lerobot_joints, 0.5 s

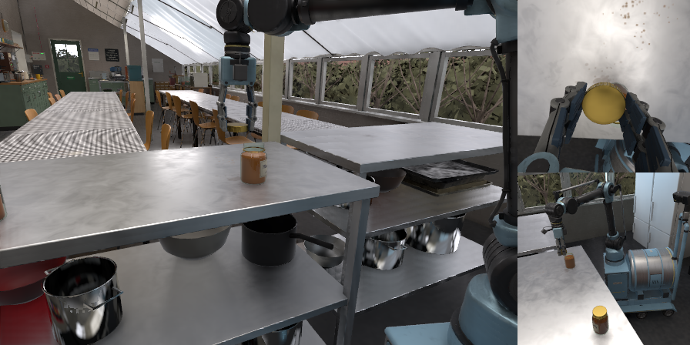R joints -55 12 92 0 89 -133, 635 525 153, 0 1 -100, 14 -99 -1, 56. Camera -184 570 277, 95 -12 -30, -12 -99 2
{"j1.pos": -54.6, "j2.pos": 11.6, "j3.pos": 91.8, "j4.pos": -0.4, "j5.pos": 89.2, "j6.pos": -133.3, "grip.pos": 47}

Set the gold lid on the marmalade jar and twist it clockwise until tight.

{"j1.pos": -55.0, "j2.pos": 5.3, "j3.pos": 94.9, "j4.pos": -0.3, "j5.pos": 89.8, "j6.pos": -140.1, "grip.pos": 39}
